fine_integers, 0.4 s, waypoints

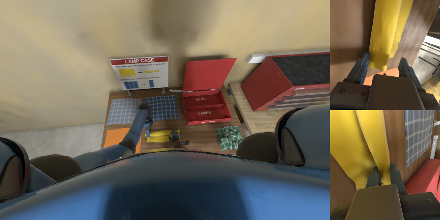R 331 -99 30, 71 0 -70, 70 0 71, 24. L 347 101 43, -58 -1 -82, -82 0 58, 64. Base. Head -6 63. Camera 93 -7 920, 45 -5 -89, -10 -99 0
33107,-9863,2974,17580,17523,7321,2378,34716,10085,4336,18721,-18583,-5800,6423,0,0,0,-1016,10978

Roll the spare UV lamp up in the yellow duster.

33100,-9853,2990,17590,17521,7342,1599,33870,10060,3134,17710,-17541,-7152,5211,-15,-1,0,-1023,10976
